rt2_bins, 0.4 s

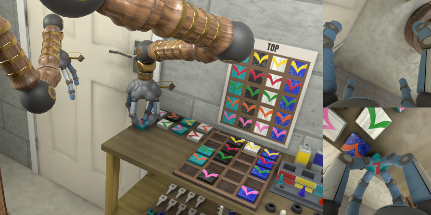R 611 12 833, 0 0 -100, -99 -11 0, 32, tips 0 -26 177, 27 0 178, 0 26 177, -28 0 178. L 519 435 853, 0 0 -100, 0 -100 0, 195, tips 0 110 179, 110 0 179, 0 -110 179, -110 0 179. Base. Camera -280 -710 1461, 73 52 -44, 61 -78 10

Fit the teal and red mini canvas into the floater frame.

0 137 101 153 128 128 88 233 128 130 127 125 128 126 128 124 127 132 128 127 128 128 128 128 128 128 0 128 128 128 128 128 128 128 128 128 128 128 128 128 128 128
